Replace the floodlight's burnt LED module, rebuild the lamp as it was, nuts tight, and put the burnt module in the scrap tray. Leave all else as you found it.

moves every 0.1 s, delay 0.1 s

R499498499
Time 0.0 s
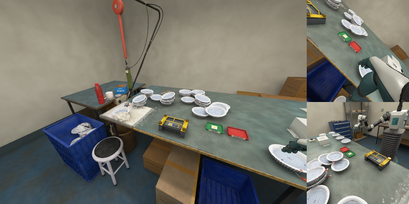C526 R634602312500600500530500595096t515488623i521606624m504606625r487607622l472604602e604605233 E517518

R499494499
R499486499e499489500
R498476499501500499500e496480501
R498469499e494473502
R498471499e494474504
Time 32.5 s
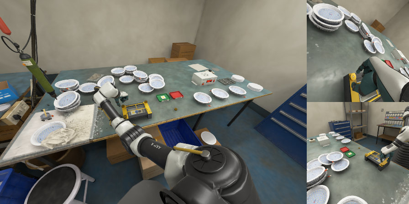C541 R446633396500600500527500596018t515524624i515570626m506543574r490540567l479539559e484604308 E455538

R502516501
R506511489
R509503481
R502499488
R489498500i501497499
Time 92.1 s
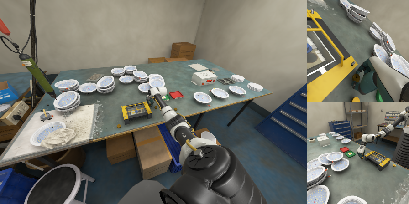C541 R499656421501600500436500577014t515527624i515567625m507545563r490543555l478542551e533605326 E455538

hold
Rt500498500i500502500m500499505r500499502l500499501
Rt500498500i500502500m500498507r500498506l501498505
Rm500498508r500498504l500498504
Rm499500506r500499507l501498504
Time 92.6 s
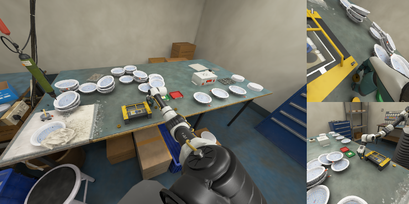C541 R499656421501600500436500577019t515523624i515571625m507543569r490541560l478540555e533605325 E455538

Rm499501504r500499505l501499504
Rm500500502r500499505l501500504
Rm500500502r500500502
Rr500500501
Rl500500501
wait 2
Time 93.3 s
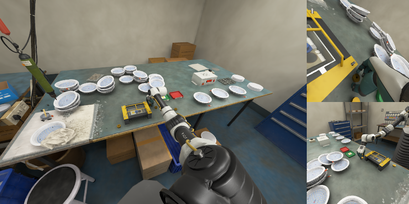C541 R499656421501600500436500577020t515522624i515572625m506543574r490540566l478539560e533605325 E455538

hold
R499497499
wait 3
R500488498
R500475497
R498461496
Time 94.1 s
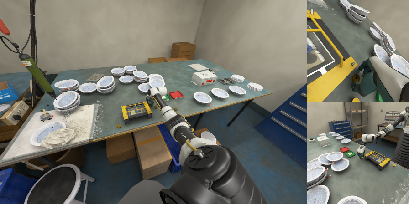C541 R499652421500600500436500577020t515522624i515572625m506543574r490540566l478539560e534604326 E455538

R496455493
R491453487
R486456482500501500500t500493500i500506500
R480464476499506501500t500482500i500518500
R476472472499511501500t500478500i500521500
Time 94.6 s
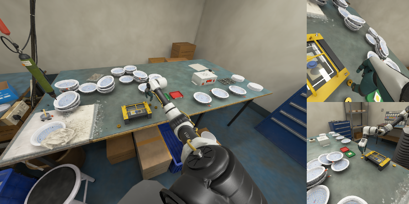C541 R494631415500600501439500579030t515516624i515578626m506543574r490540566l478539560e539604325 E455538

R472483467499514500500t500484500
R469490464500515500500
R468499463500514500500
R469503464500513500500
R475504470499510500500
